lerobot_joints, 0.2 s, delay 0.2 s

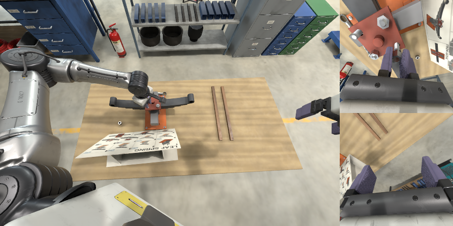R joints 115 54 -112 98 -76 87 -139, 530 -330 1237, 0 0 -100, 0 -100 0, 94. L joints 81 59 -104 122 74 -74 152, 412 270 1019, 0 0 -100, -100 5 0, 18. Torso joints 471. Base. Camera 211 26 1595, 33 17 -93, 46 -89 0
{"right_j1.pos": 115.3, "right_j2.pos": 54.1, "right_j3.pos": -112.4, "right_j4.pos": 98.5, "right_j5.pos": -75.9, "right_j6.pos": 86.5, "right_j7.pos": -139.0, "right_grip.pos": 100, "left_j1.pos": 81.0, "left_j2.pos": 59.1, "left_j3.pos": -103.8, "left_j4.pos": 121.7, "left_j5.pos": 74.4, "left_j6.pos": -74.4, "left_j7.pos": 152.1, "left_grip.pos": 19, "t1.pos": 471.1, "forward.pos": 0.0, "left.pos": 0.0, "turn_left.pos": 0.0}

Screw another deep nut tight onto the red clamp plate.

{"right_j1.pos": 115.3, "right_j2.pos": 54.2, "right_j3.pos": -112.4, "right_j4.pos": 98.5, "right_j5.pos": -75.8, "right_j6.pos": 86.5, "right_j7.pos": -139.0, "right_grip.pos": 100, "left_j1.pos": 79.5, "left_j2.pos": 58.8, "left_j3.pos": -104.3, "left_j4.pos": 120.9, "left_j5.pos": 72.9, "left_j6.pos": -73.2, "left_j7.pos": 152.1, "left_grip.pos": 0, "t1.pos": 471.1, "forward.pos": 0.1, "left.pos": -0.1, "turn_left.pos": 0.0}
